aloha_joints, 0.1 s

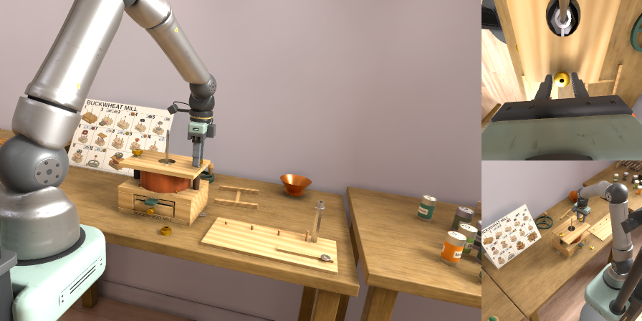R joints 23 22 1 109 -1 50 63, 478 -178 180, 0 0 -100, 100 9 0, 38. Torso joints 518. Base. Camera -475 -470 499, 94 16 -30, 20 -98 10
[0.396, 0.376, 0.014, 1.900, -0.010, 0.868, 1.100, 0.35, 0.518, 0.000, 0.000, 0.000]

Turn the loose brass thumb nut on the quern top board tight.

[0.464, 0.378, 0.098, 1.900, -0.051, 0.868, 0.692, 0.35, 0.518, 0.000, 0.000, 0.000]
